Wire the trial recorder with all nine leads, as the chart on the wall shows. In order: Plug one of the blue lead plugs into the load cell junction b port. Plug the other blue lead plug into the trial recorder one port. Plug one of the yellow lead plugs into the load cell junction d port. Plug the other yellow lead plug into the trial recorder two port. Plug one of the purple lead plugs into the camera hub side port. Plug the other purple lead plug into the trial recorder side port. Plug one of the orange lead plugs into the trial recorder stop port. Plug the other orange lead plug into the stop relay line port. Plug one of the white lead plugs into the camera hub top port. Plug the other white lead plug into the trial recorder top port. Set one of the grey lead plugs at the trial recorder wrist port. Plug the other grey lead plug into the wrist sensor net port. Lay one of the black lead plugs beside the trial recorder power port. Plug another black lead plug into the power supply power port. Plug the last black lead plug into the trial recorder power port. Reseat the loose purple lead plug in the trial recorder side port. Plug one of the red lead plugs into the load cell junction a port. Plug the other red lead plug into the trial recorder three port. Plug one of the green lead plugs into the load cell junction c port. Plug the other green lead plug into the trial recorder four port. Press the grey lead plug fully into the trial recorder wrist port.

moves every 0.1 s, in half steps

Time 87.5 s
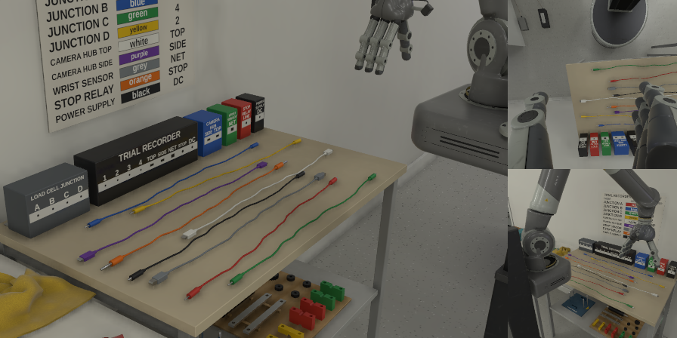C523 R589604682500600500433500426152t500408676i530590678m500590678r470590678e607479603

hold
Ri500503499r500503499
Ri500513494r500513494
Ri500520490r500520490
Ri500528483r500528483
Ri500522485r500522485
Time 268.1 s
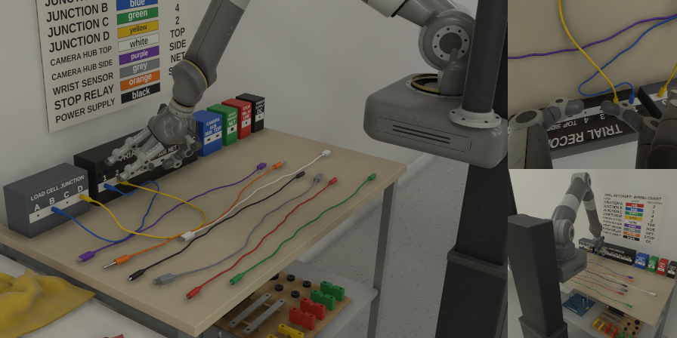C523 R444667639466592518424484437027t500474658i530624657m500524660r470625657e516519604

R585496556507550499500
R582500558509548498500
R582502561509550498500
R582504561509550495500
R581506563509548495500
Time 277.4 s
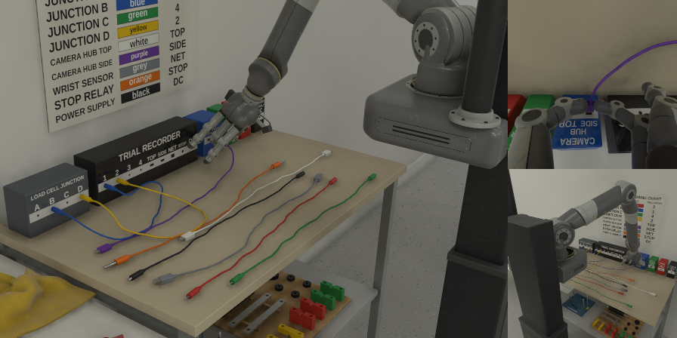C523 R480676706455586524445494417009t500480659i530594677m500512662r470607671e552530662

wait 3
R494500505501500502500
R489500509
R489500509
R495500507
R497502503
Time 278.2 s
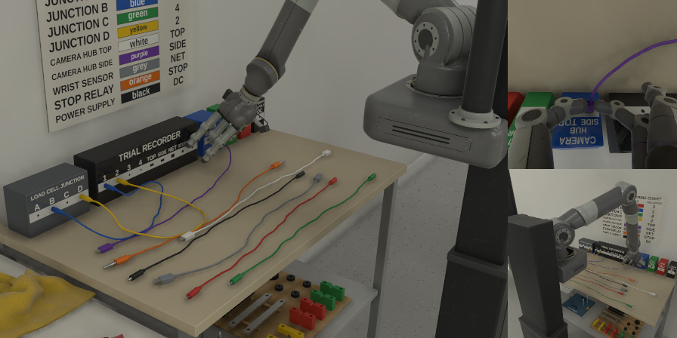C523 R478676708455586524445494417009t500480659i530594677m500512661r470607671e552532663

R495502504
R494500505500498500500t500507496i500501499m500489494
R492500507t500508495m500488493
R492498507501498502500t500509495m500487492
R492498507501498502500m500485491
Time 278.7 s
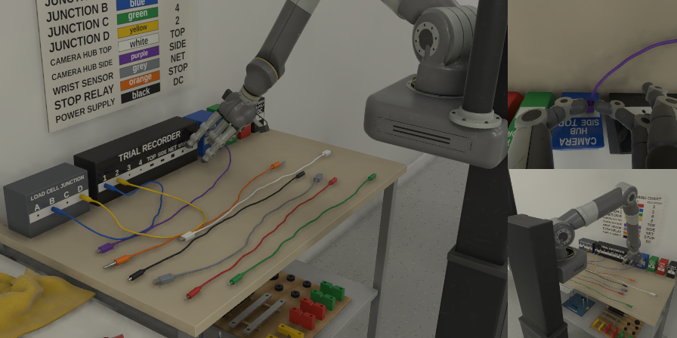C523 R478676708454586524446494416009t500481659i530595676m500513661r470607671e552533663

Rt500510494m500484490
Rt500511494m500483490
hold
Rt500513493i500501500m500480488r500501499
R490498506500496500500t500517490m500474482
R487498509500494500500m500473481r500500499
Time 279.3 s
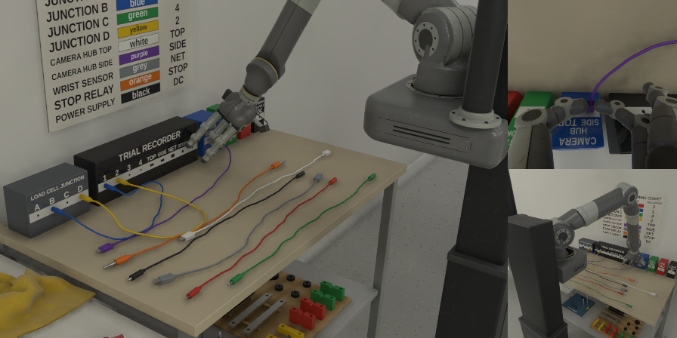C523 R478676708454586523447494416009t500481659i530596676m500513661r470607671e554533664

R484496509501494502500i500499500r500497502
R481496511501494502500r500495503
R478496511r500494503
R479498513t500518489r500497501
R481496511r500497501
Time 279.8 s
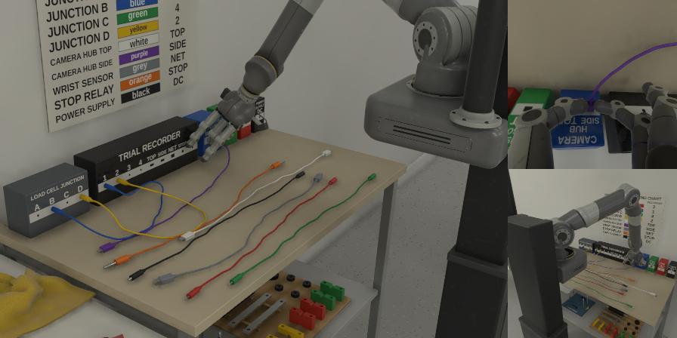C523 R476676709454586521449494414009t500481659i530595676m500513661r470601674e556535666

R476496512r500496502
Rr500495502
hold
Rr500496502
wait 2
R476498515
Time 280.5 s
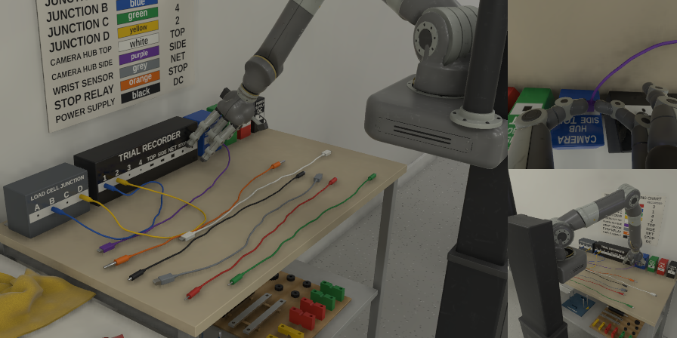C523 R476676709454586521449494414009t500481658i530595676m500513661r470597675e556535666

hold
R475498517
hold
hold
R487498506
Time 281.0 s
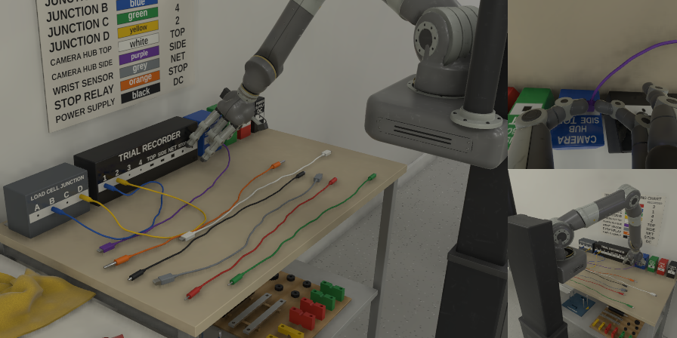C523 R476676709454586521449494414009t500481658i530595676m500513661r470597675e556535667

R499500498
R502502496
hold
R500500497
hold
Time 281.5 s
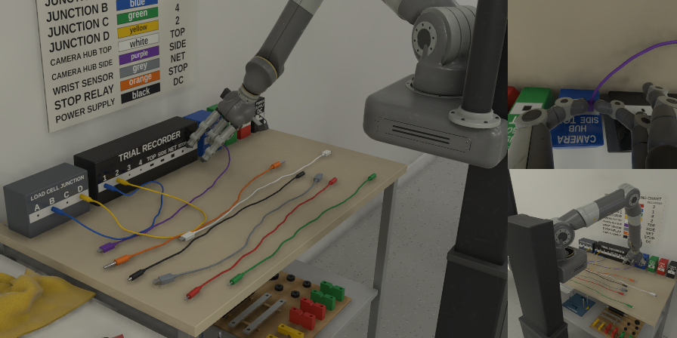C523 R476676709453586522450494414009t500481659i530595676m500513662r470596676e556534666

hold
hold
hold
R497500500
R496500501t500513492m500478486
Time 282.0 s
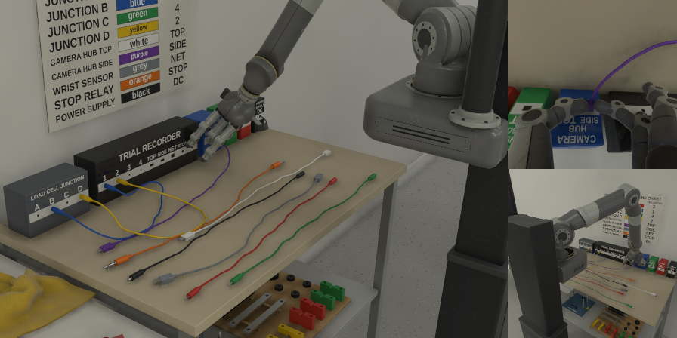C523 R476676709453586522450494414009t500481659i530595676m500513662r470596676e556534666

Rt500505498m500492496r500499500
Rt500499500m500501500r500499500
Rt500498500m500502500r500501500
Rt500496500m500504500r500501500
Rt500495500m500505500
Rt500495499i500514493m500507499r500512493
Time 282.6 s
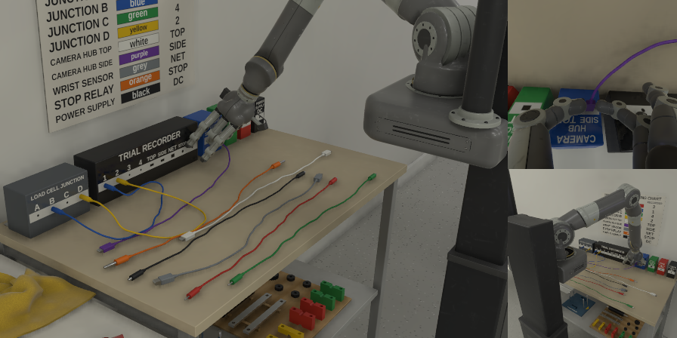C523 R476676709453586521450494414015t500478659i530595676m500516662r470596676e556535666

Rt500499499i500517491m500505499r500515491
Rt500501500i500517490m500502499r500527482
R507492496t500502500i500516489
R515480490t500499500i500513490m500502499r500512491
R512468465500492500500t500497500i500510492m500504500
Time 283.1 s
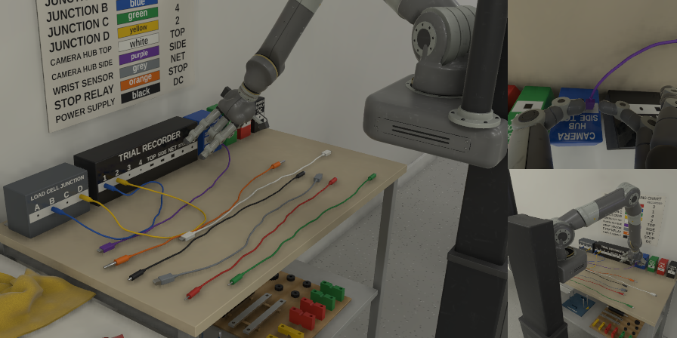C523 R477674708453586521450494414020t500477658i530619662m500521660r470623658e557532665

R499464435500480500500m500504500r500501499
R484470414500472500500
R470482404499466498500
R463490402499466498500r500502498
R462494404497466500500
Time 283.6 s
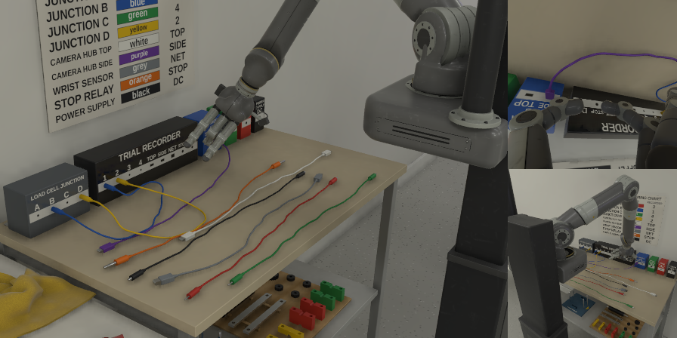C523 R472667686450586509473495404027t500474658i530624657m500524660r470623659e559525663

R459496398497466500500
R459496401500468500500
R459500401500470500500
R457500402498470501500
R457502402497470500500
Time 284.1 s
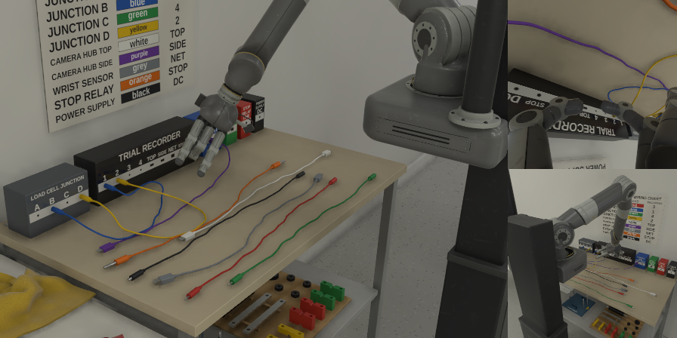C523 R462666661449586495500494400028t500473658i530624657m500524660r470623659e554527661

R457502405499470498500
R456502403500470500500
R455504402500468500500
R457504405500470500500
R457504405498470501500e465536493
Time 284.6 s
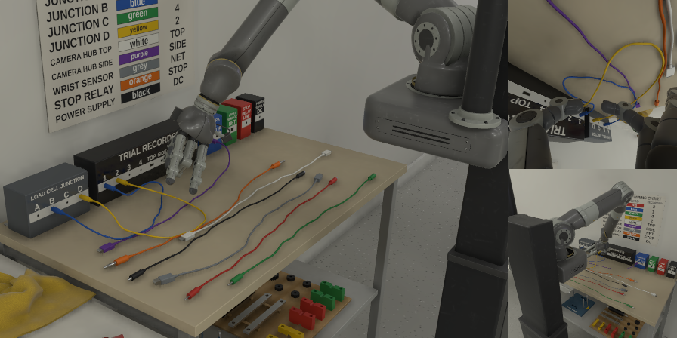C523 R449667631454586479532494405028t500473658i530624657m500524660r470623659e546534660

R456506403498470501500
R456508403499470498500
R457508405500470500500
R456510406500470500500
R454512405500470500500
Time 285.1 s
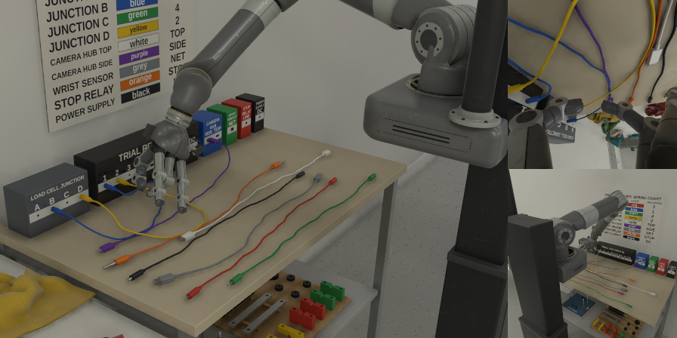C523 R438670604462586467558494419028t500473658i530624657m500524660r470623659e534546655

R456514406500470500500
R457516410500470500500
R461518418498472501500
R470520438498482501500
R481520463500492500500
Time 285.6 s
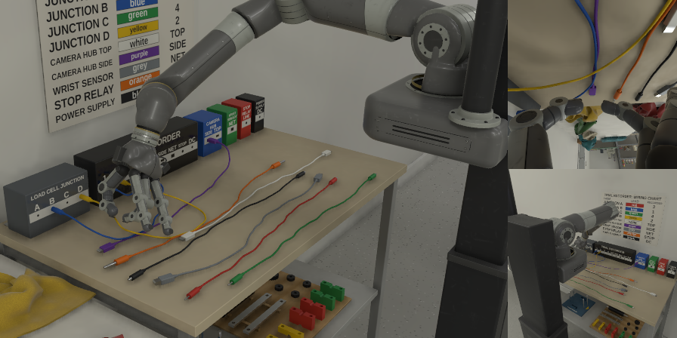C523 R427674581473586458577493436028t500473658i530624657m500524660r470623659e522561646

R493512482
hold
hold
hold
hold
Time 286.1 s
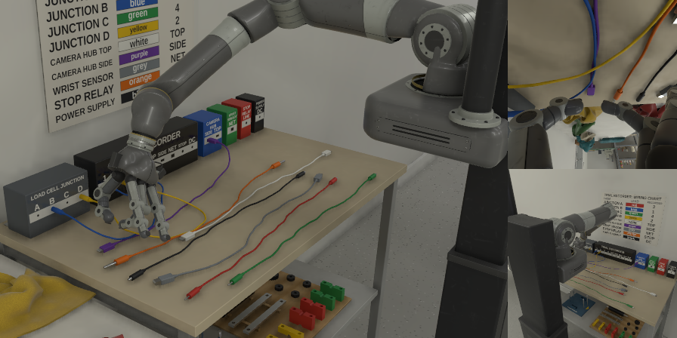C523 R426676579473586458577493437028t500473658i530624657m500524660r470623659e520563644

hold
hold
R492504491
R483508480500498500500
R474514467
R468518457501498502500
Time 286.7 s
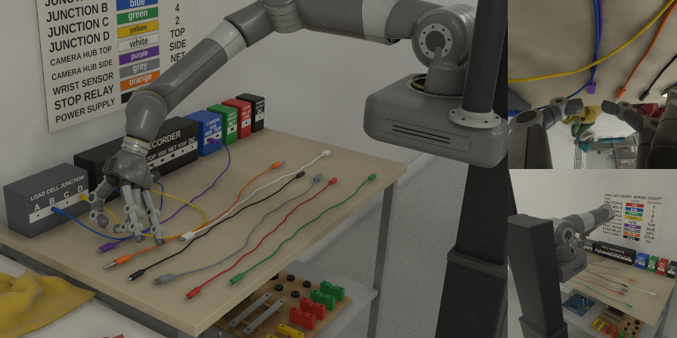C523 R423678575474586457578493438028t500473658i530624657m500524660r470623659e517566640

R464520452
R465522454501498502500
R474526467
R483532480
R492526491
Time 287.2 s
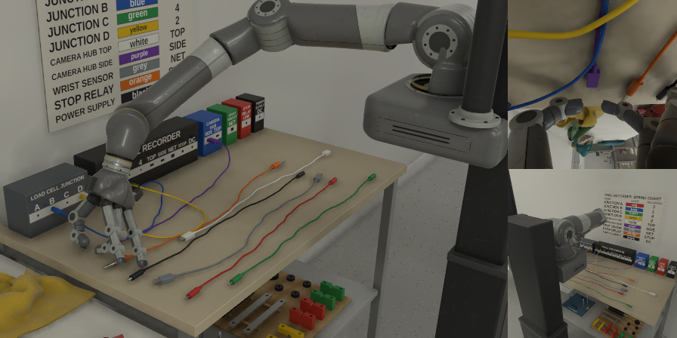C523 R415685564474587458579494439028t500473658i530624657m500524660r470623659e511574629

R499518498
R508508512500500503500
R516506518
R521500524
R522500526
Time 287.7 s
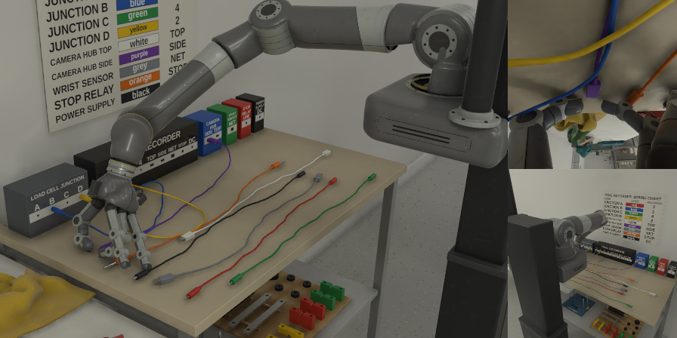C523 R417687566473586457579494439028t500474658i530625656m500524660r470623659e512575632

R521500527
R521500524
R522500526i500498502
R521502524
R519502526
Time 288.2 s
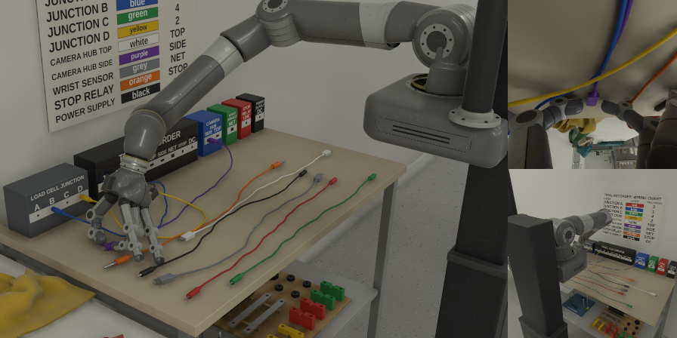C523 R423687573473586457579494439028t500473658i530625656m500524660r470623659e516572639

R518500521
R512502514i500499501
hold
hold
Ri500500499
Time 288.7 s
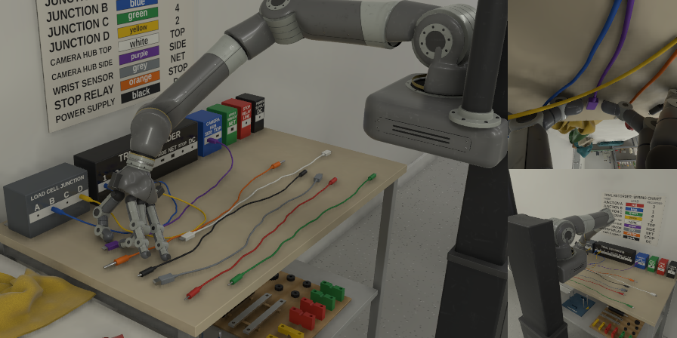C523 R426687577473586457579494439027t500474658i530625657m500524660r470623659e518571641

hold
Ri500499500
Rt500499500i500497502
Ri500501500
hold
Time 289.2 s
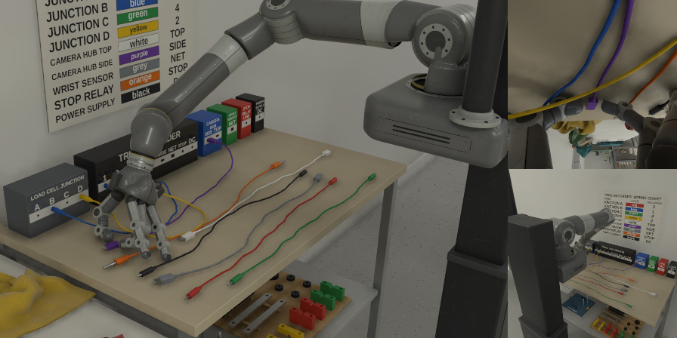C523 R426687577473586457579494439028t500473658i530625656m500524660r470623659e518571641

R503500503500502500500i500499501
R505496506500504500500i500497503
R509496508500510500500
R511500506500516500500i500498502
R510502505500514500500i500499500
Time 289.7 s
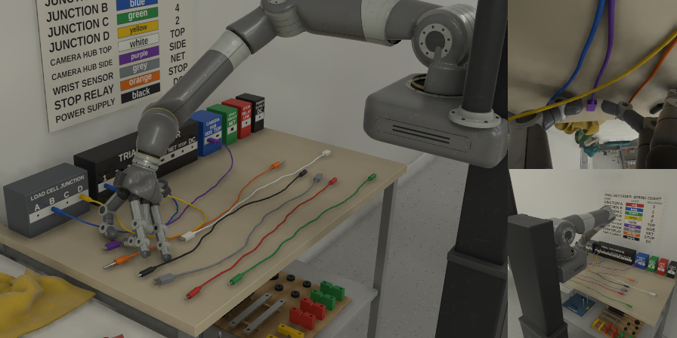C523 R428687579470586460573494432028t500473658i530624657m500524660r470623659e518567642

R507504505500508500500i500499501
Ri500500499
Rt500501500
Ri500499501
R500502500i500496503
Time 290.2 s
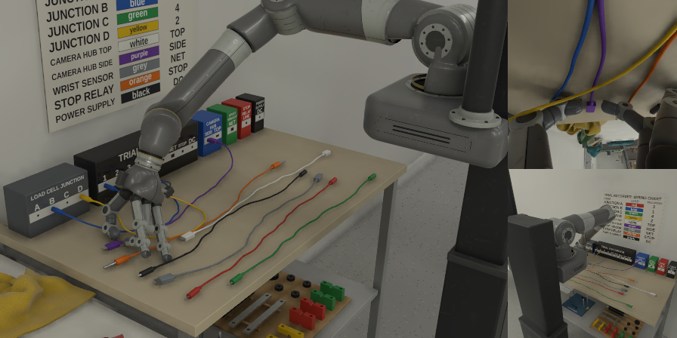C523 R429687579470586460572493431028t500474658i530624658m500524660r470623659e519566642

Ri500497502
Ri500500499
Rt500500501i500502498
Ri500500499
Rt500499501i500499501
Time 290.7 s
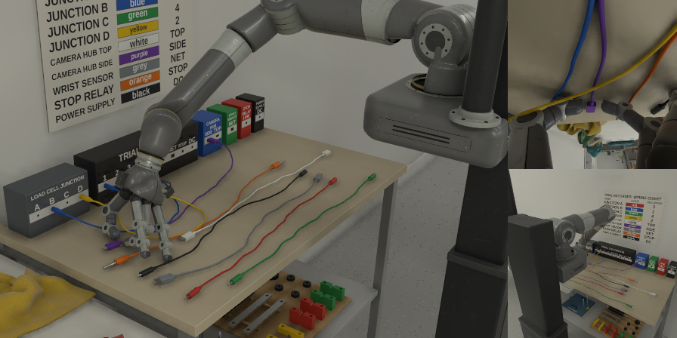C523 R428687579469586460572494430027t500474658i530625656m500524660r470623659e519566642

Ri500499501
hold
Rt500503500i500501500m500495499r500502498
Rt500504500i500500501m500495500
Rt500504500m500495500
